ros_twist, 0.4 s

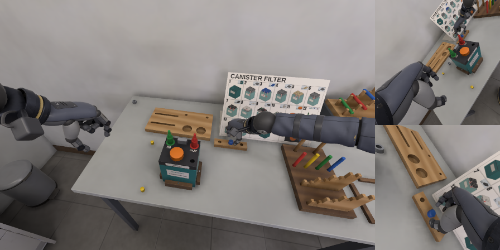R 575 -255 53, 0 0 -100, 97 26 0, 21, tips 15 22 124, 16 72 125, 6 43 74, -10 40 66, -22 39 60. L 420 200 292, 0 0 -100, -76 65 0, 28, tips 15 -17 124, 15 -77 125, 7 -44 74, -10 -40 66, -21 -39 59. Base. Head -6 46. Camera 131 -8 621, 69 -7 -72, -10 -99 0

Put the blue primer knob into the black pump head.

right_twist: {linear: {x: 0.001, y: 0.002, z: -0.039}, angular: {x: 0.00, y: 0.00, z: 0.00}}
right_gripper: {position: 0.022}
right_thumb: {thumb_x: 0.000, thumb_y: 0.000, thumb_z: 0.000}
right_index: {index_x: 0.000, index_y: 0.000, index_z: 0.000}
right_middle: {middle_x: 0.000, middle_y: 0.000, middle_z: 0.000}
right_ring: {ring_x: 0.000, ring_y: 0.000, ring_z: 0.000}
right_little: {little_x: 0.000, little_y: 0.000, little_z: 0.000}
left_twist: {linear: {x: 0.000, y: 0.000, z: 0.000}, angular: {x: 0.00, y: 0.00, z: 0.00}}
left_gripper: {position: 0.028}
left_thumb: {thumb_x: 0.000, thumb_y: 0.000, thumb_z: 0.000}
left_index: {index_x: 0.000, index_y: 0.000, index_z: 0.000}
left_middle: {middle_x: 0.000, middle_y: 0.000, middle_z: 0.000}
left_ring: {ring_x: 0.000, ring_y: 0.000, ring_z: 0.000}
left_little: {little_x: 0.000, little_y: 0.000, little_z: 0.000}
cmd_vel: {linear: {x: 0.000, y: 0.000}, angular: {z: 0.000}}
head: {pan: 0.00, tilt: 0.00}
